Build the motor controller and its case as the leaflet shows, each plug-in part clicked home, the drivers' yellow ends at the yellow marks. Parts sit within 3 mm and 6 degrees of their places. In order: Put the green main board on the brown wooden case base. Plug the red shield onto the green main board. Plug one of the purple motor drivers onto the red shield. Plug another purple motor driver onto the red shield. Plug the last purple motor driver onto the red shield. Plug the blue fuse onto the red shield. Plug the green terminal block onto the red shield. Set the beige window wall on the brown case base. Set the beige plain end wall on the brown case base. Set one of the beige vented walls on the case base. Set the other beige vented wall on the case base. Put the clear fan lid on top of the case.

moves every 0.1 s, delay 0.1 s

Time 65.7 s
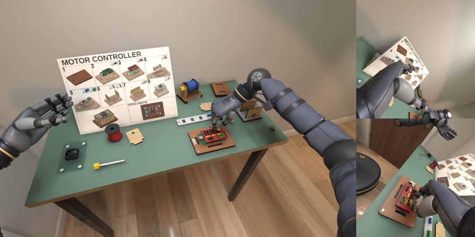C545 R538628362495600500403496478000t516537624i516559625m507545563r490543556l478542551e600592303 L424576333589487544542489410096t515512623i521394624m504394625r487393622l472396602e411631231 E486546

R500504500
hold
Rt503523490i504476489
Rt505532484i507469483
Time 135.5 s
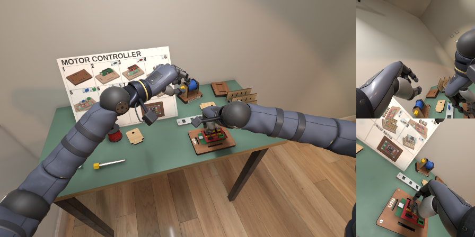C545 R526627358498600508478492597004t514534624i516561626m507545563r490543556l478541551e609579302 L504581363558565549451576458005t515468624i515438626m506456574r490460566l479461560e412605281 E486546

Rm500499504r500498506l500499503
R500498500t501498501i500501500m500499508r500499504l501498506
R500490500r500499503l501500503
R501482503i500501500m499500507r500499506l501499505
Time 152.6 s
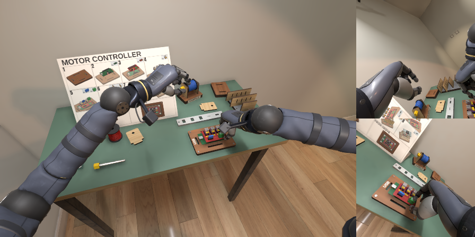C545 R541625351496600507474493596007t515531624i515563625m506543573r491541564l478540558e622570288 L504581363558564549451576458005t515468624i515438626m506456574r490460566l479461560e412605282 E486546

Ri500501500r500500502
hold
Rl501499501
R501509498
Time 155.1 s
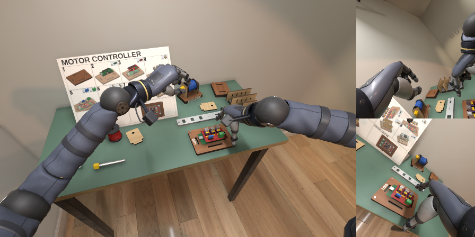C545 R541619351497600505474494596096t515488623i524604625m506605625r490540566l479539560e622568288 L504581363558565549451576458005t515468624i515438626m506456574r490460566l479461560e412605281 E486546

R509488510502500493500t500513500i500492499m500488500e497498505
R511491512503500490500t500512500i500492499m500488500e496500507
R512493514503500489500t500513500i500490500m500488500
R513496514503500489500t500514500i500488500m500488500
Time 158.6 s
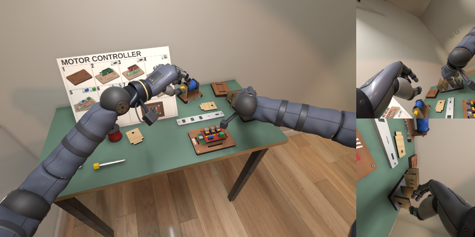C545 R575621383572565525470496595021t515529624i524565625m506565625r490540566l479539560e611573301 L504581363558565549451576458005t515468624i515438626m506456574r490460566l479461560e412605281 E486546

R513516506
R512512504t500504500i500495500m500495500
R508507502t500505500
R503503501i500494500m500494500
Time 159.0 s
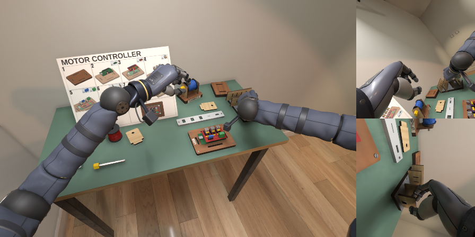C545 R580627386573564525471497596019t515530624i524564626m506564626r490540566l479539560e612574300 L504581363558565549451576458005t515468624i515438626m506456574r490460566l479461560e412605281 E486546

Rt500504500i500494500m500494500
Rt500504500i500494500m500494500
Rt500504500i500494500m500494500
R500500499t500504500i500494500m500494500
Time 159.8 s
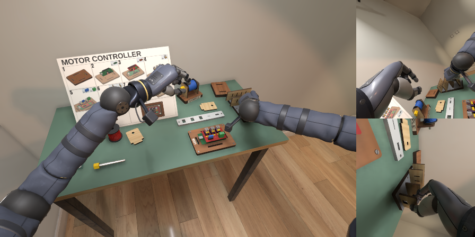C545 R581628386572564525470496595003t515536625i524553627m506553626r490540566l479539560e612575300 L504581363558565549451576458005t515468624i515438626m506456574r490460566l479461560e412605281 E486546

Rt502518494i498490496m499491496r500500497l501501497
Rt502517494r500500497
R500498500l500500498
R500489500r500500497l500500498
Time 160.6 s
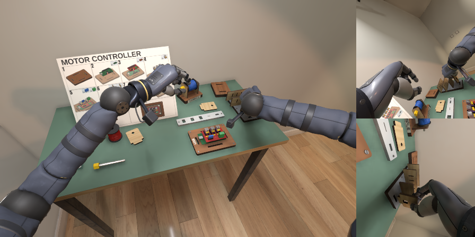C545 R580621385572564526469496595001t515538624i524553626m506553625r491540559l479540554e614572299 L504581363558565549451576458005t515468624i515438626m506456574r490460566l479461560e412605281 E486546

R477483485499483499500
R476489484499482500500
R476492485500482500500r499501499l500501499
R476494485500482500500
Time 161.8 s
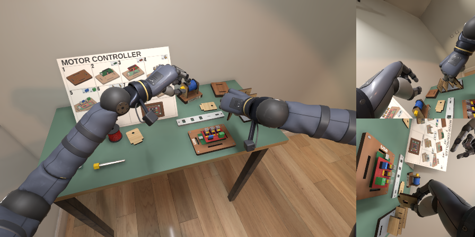C545 R547608368533564569410499544001t515538624i524553626m506553625r490543556l478542551e623564287 L504581363558565549451576458005t515468624i515438626m506456574r490460566l479461560e412605281 E486546

R476501486499482500500
R476503486500482500500
R476504486500482500500
R476504486499482500500
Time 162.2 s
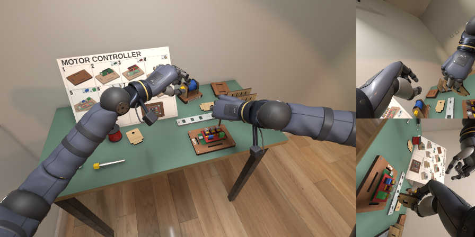C545 R536609362513565575401500517001t515538624i524553626m506553625r490543556l478542551e623563286 L504581363558565549451576458005t515468624i515438626m506456574r490460566l479461560e412605281 E486546

R476505487499482501500
R477508487499482500500
R477511487499482500500
R479518488500483500500
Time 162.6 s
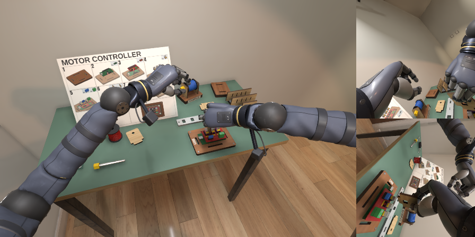C545 R525611356492565575401500490001t515538624i524553626m506553625r490543556l478542551e622563289 L504581363558565549451576458005t515468624i515438626m506456574r490460566l479461560e412605281 E486546

R483524491500487500500e493501512
R490525494500492500500
R497521498
R500514499
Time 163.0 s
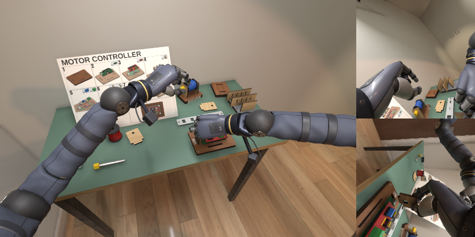C545 R517620352478565572404500471001t515538624i524553626m506553625r490543556l478542551e619564294 L504581363558565549451576458005t515468624i515438626m506456574r490460566l479461560e412605281 E486546

hold
hold
hold
hold
R500501500501500502500
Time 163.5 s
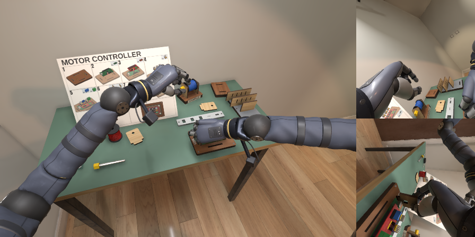C545 R517624352477565572405500470001t515538624i524553626m506553625r490543556l478542551e619566294 L504581363558565549451576458005t515468624i515438626m506456574r490460566l479461560e412605281 E486546

R501502500503500503500
R501503500
R500503500
R500504500
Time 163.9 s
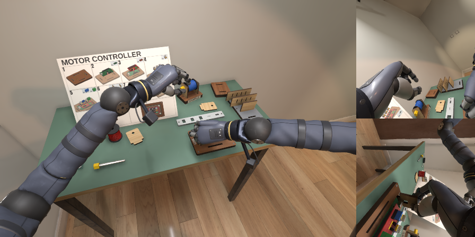C545 R517625352476563574405498470001t515538624i524553626m506553625r490543556l478542551e619567293 L504581363558565549451576458005t515468624i515438626m506456574r490460566l479461560e412605281 E486546

R500504500
hold
R500501499
hold
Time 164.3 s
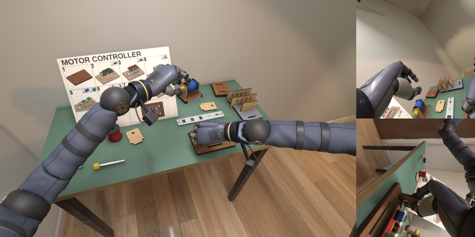C545 R517626352476563574405498470001t515538624i524553626m506553625r490543556l478542551e619568293 L504581363558565549451576458005t515468624i515438626m506456574r490460566l479461560e412605281 E486546

hold
R500501500
R500503500
R500504500
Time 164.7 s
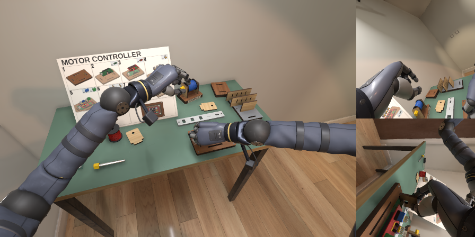C545 R517627351476563574405498470001t515538624i524553626m506553625r490543556l478542551e619568293 L504581363558565549451576458005t515468624i515438626m506456574r490460566l479461560e412605281 E486546

R500504500t502513496i498492497m500494497
R500501500t501504499i499497499m500498499
Rt500499500i500501500m500501500
Rt500498500i500502500m500502500
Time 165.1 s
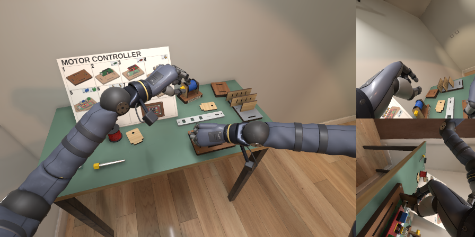C545 R517628352476563574405498470002t515537624i524554626m506553625r490543556l478542551e619569293 L504581363558565549451576458005t515468624i515438626m506456574r490460566l479461560e412605281 E486546

Rt500497500i500503500m500503500
Rt500496500i500504500m500504500
Ri500506500m500506500r500498504l501498502
Rt500499500r500499503l500499503
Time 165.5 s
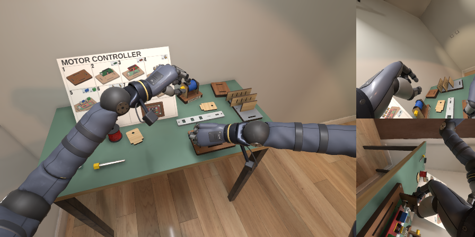C545 R517628352476563574405498470008t515534624i524557626m506557626r490543556l478542551e619569293 L504581363558565549451576458005t515468624i515438626m506456574r490460566l479461560e412605281 E486546

R500498500r500498507l501498506
R500489500i500501500r500499504l500499504
R501479501500501500500t500497500i500503500m500503500
R508475506499507501500m500503500r500500502l500500502
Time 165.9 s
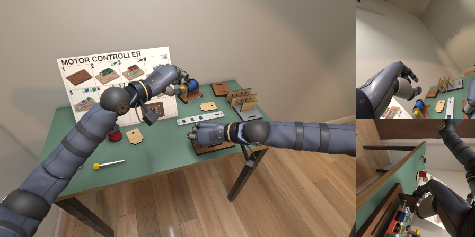C545 R517626352476563574405498470014t515532624i524561626m506561626r490541562l479540556e619568293 L504581363558565549451576458005t515468624i515438626m506456574r490460566l479461560e412605281 E486546

R516477512498513501500r500500502
R521482516498517501500r500500502
R521487518498518502500r500500502l501500501
R522491518498518502500
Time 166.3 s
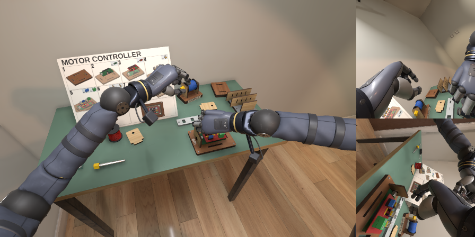C545 R523616356487564575401496487020t515529624i524564626m506564626r490541564l478539558e622566289 L504581363558564549451576458005t515468624i515438626m506456574r490460566l479461560e412605281 E486546

R522493518498519501500r500499501l500500501
R522495518498519501500r500499501
R522496519499518501500
R522496519498518501500
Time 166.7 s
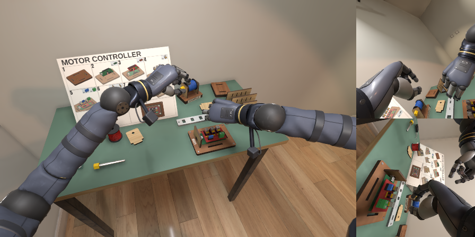C545 R534613364507567574401494515020t515529624i524564626m506564626r490540566l478539559e623567287 L504581363558565549451576458005t515468624i515438626m506456574r490460566l479461560e412605281 E486546

R522497518498519501500
R522498518498519501500
R522498518498518501500
R522498519498518501500
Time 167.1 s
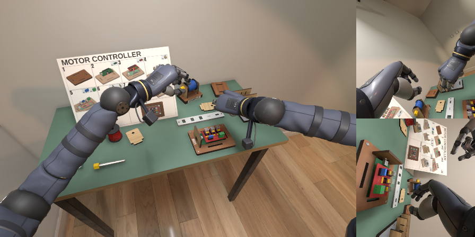C545 R545612372526570567410493542020t515529624i524564626m506564626r490540566l478539559e622568289 L504581363558565549451576458005t515468624i515438626m506456574r490460566l479461560e412605281 E486546

R522499519498518501500
R522500519498519501500e493500511
R522501519498519501500e492500512
R522500520499518501500e492503511
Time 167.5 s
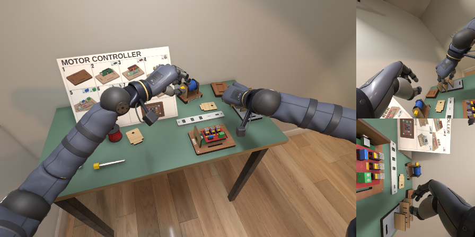C545 R555612380541572555425493566020t515529624i524564626m506564626r490540566l478539559e619569292 L504581363558565549451576458005t515468624i515438626m506456574r490460566l479461560e412605281 E486546

R523501519498518501500e491505511
R523503519498518501500
R523504519498518501500
R523506520498518501500
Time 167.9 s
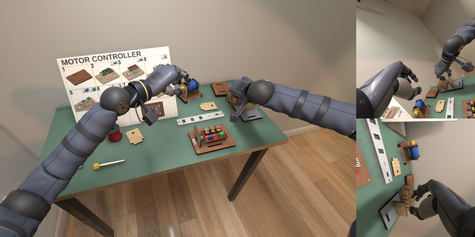C545 R566613388553575540446494584020t515529624i524564626m506564626r490540566l478539559e615570297 L504581363558565549451576458005t515468624i515438626m506456574r490460566l479461560e412605281 E486546

R521508519498517501500
R515513513499513501500
R509516508500508500500
R505511503
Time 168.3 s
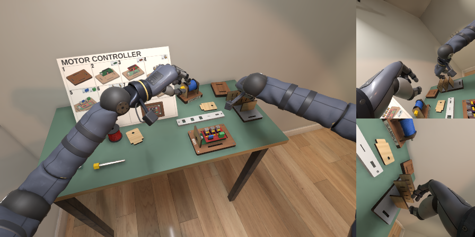C545 R575617395559577523468496595020t515529624i524564626m506564626r490540566l478539559e610573302 L504581363558565549451576458005t515468624i515438626m506456574r490460566l479461560e412605281 E486546

hold
hold
hold
hold
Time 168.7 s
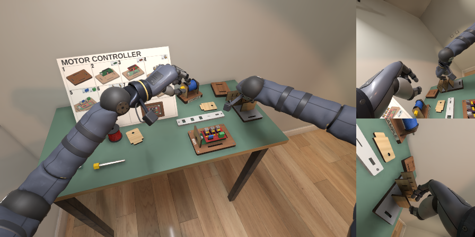C545 R576620396560577522471496596020t515529624i524564626m506564626r490540566l478539559e609575303 L504581363558565549451576458005t515468624i515438626m506456574r490460566l479461560e412605281 E486546

R505509502
R511517503
R512517504
R510513503t500505500i500494500m500495500
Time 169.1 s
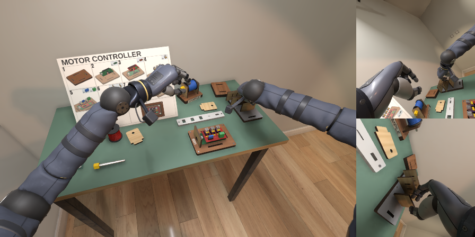C545 R579624397560577522471496596020t515529624i524564626m506564626r490540566l478539559e609576303 L504581363558565549451576458005t515468624i515438626m506456574r490460566l479461560e412605281 E486546

R506507502i500493500m500494500
R503503501t500505500i500493500
Rt500505500i500493500m500494500
Rt500505500i500493500m500494500
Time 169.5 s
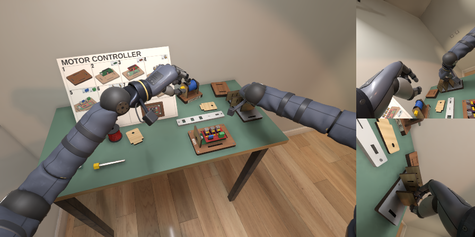C545 R582627398560577522471496595009t515534624i524557626m506559626r490540566l478539559e610577302 L504581363558565549451576458005t515468624i515438626m506456574r490460566l479461560e412605281 E486546

Rt500505500i499494499m500494500
Rt500502499m500499499
Rt501508497i498494498m500497498r500500499l501500499
Rt502515494i498492496m500495496r500500497l501500497
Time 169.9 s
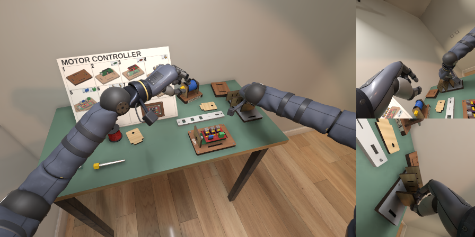C545 R582627398560577522471496595003t515536625i524554626m506554626r490540566l478539559e610577302 L504581363558565549451576458005t515468624i515438626m506456574r490460566l479461560e412605281 E486546

Rt502519493i498490496m499493496
Rt502517494r500500497
Rt502517494i497489496m499493497r500500497l500500498
Rl500500498
R500498500r500500497l501501498
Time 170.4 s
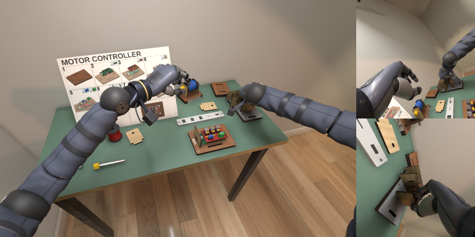C545 R582627398560577522471496595001t515538624i524554626m506554625r490540562l479540556e610577302 L504581363558565549451576458005t515468624i515438626m506456574r490460566l479461560e412605281 E486546

R499490499r500500497l501501498
R498481497500498500500
R494479492500492500500r500501497l500500498
R489483488500486500500
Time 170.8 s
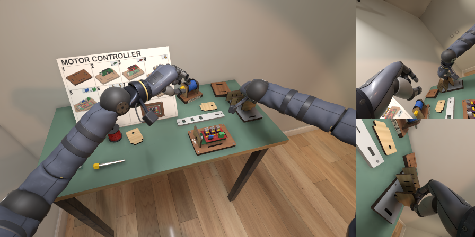C545 R581622397560577524468496595001t515538624i524553626m506554625r490540559l479541553e611575301 L504581363558565549451576458005t515468624i515438626m506456574r490460566l479461560e412605281 E486546

R487488485500483500500
R486492485500482500500r499501499l500501499
R487495485500482500500
R487496485500482500500
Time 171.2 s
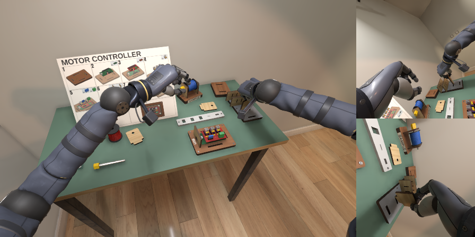C545 R575617391552576538445496583001t515538624i524553626m506554625r490541557l479541552e617571295 L504581363558565549451576458005t515468624i515438626m506456574r490460566l479461560e412605281 E486546

R487497484500482501500r500502499l500501499
R487498484500482501500
R487498485500482500500
R487499486499482500500
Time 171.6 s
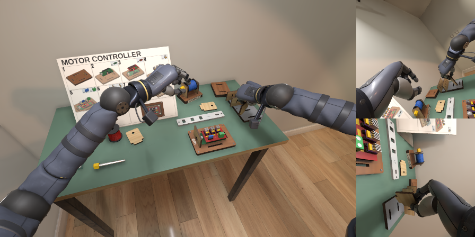C545 R569616386541576550427495568001t515538624i524553626m506554625r490542556l478542551e622567288 L504581363558565549451576458005t515468624i515438626m506456574r490460566l479461560e412605281 E486546

R486500486499482500500
R487500485500482500500
R487500485500481500500
R488500486499482500500
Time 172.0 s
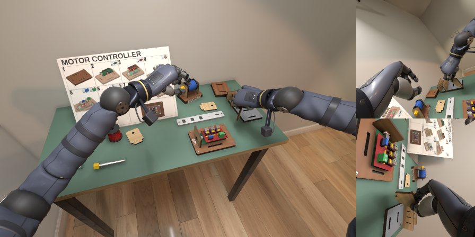C545 R562616379524576560409496542001t515538624i524553626m506554625r490543556l478542551e625564284 L504581363558565549451576458005t515468624i515438626m506456574r490460566l479461560e412605281 E486546

R487500486500482500500
R487502486500482500500
R487502486500482500500
R488502486500481500500
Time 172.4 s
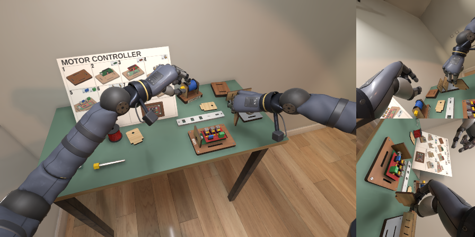C545 R556616373507576564401496516001t515538624i524553626m506554625r490543556l478542551e626562281 L504581363558565549451576458005t515468624i515438626m506456574r490460566l479461560e412605281 E486546

R487503486499481500500
R487505487499482500500
R486507487500482500500
R487508487500482500500
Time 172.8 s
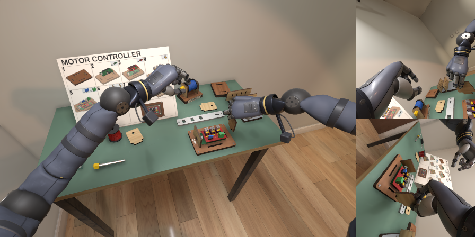C545 R549618367490577563401496489001t515538624i524553626m506554625r490543556l478542551e626562281 L504581363558565549451576458005t515468624i515438626m506456574r490460566l479461560e412605281 E486546

R490512490500486500500e497503506
R494515494500492500500
R497510498500496500500
hold
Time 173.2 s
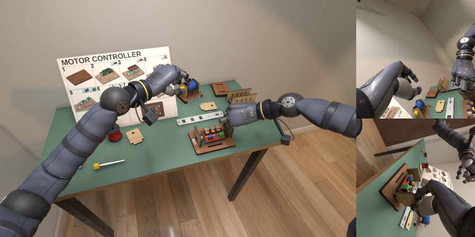C545 R545624363479577561404497471001t515538624i524553626m506554625r490543556l478542551e625564283 L504581363558565549451576458005t515468624i515438626m506456574r490460566l479461560e412605281 E486546

hold
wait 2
R501500500499501502500
R501500500499502503500
R501502500499502502500
